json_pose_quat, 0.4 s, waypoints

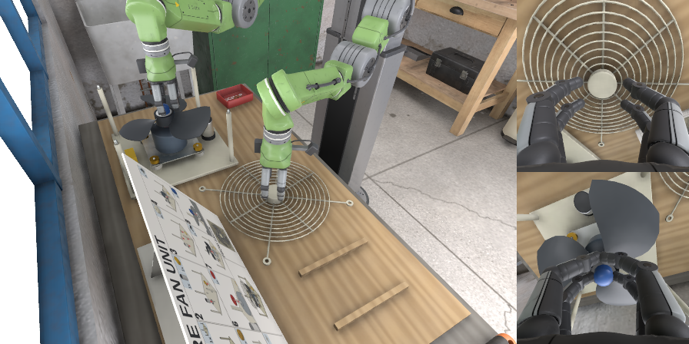R 636 -17 159, -1 0 -100, 43 90 0, 0, tips 18 -8 140, 18 2 138, -18 20 146, -18 -19 145. L 521 299 56, -1 -1 -100, 69 73 -1, 56, tips 19 36 146, 18 -36 147, -18 -36 146, -18 36 146. Base. Camera 880 723 630, -43 -58 -69, -81 58 1
{"right": {"position": [0.636, -0.017, 0.159], "rotation": [0.004, -0.220, -0.976, -0.001], "gripper": 0.000, "thumb": [0.018, -0.008, 0.140], "index": [0.018, 0.002, 0.138], "middle": [-0.018, 0.020, 0.146], "ring": [-0.018, -0.019, 0.145]}, "left": {"position": [0.521, 0.299, 0.056], "rotation": [0.002, -0.368, -0.930, 0.004], "gripper": 0.056, "thumb": [0.019, 0.036, 0.146], "index": [0.018, -0.036, 0.147], "middle": [-0.018, -0.036, 0.146], "ring": [-0.018, 0.036, 0.146]}, "base": [0.000, 0.000, 0.000]}

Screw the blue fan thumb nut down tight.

{"right": {"position": [0.636, -0.017, 0.161], "rotation": [0.002, -0.220, -0.976, -0.001], "gripper": 0.026, "thumb": [0.018, -0.020, 0.145], "index": [0.018, 0.018, 0.144], "middle": [-0.018, 0.013, 0.143], "ring": [-0.018, -0.015, 0.144]}, "left": {"position": [0.521, 0.299, 0.057], "ring": [-0.018, 0.037, 0.146]}}
